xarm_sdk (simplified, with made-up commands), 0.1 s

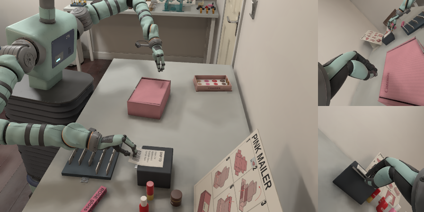R 601 -411 88, 66 11 -75, 74 11 67, 1, tips 13 32 103, 17 45 105, 4 47 104. L 561 92 154, 22 -29 -93, -56 74 -37, 0, tips 12 -34 104, 18 -42 105, 3 -41 105. Base. Camera 848 -1017 726, -21 80 -56, 97 26 1
right.set_servo_cartesian([600.6, -410.9, 87.9, 138.3, -0.2, 99.0])
right.set_gripper_position(14)
right.move_thumb(12.9, 32.1, 103.3)
right.move_index(17.5, 45.4, 105.4)
right.move_middle(3.6, 46.6, 104.2)
left.set_servo_cartesian([560.7, 92.3, 153.7, -158.5, 0.0, -143.2])
left.set_gripper_position(0)
left.move_thumb(12.4, -34.2, 104.4)
left.move_index(18.1, -41.9, 105.4)
left.move_middle(3.4, -40.8, 104.7)
base.move(0.0, 0.0, 0.0)

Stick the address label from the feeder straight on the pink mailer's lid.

right.set_servo_cartesian([591.8, -412.4, 108.3, 138.3, -0.2, 99.0])
right.set_gripper_position(0)
right.move_thumb(13.9, 37.2, 101.8)
right.move_index(16.9, 38.6, 102.8)
right.move_middle(3.6, 44.5, 104.4)
left.set_servo_cartesian([559.5, 92.4, 154.8, -158.3, 0.0, -143.2])
left.move_thumb(13.2, -37.8, 103.4)
left.move_index(17.9, -39.7, 104.4)
left.move_middle(3.5, -40.1, 104.4)
base.move(-0.1, -0.1, 0.0)
